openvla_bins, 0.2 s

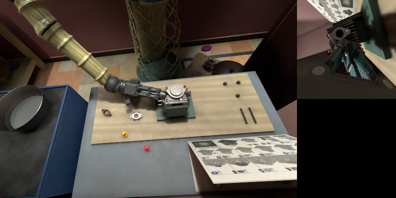R 37 -25 656, 95 21 -23, 26 -15 95, 13. Camera 670, -10 -47 -87

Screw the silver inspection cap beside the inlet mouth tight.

128 128 128 130 128 128 20
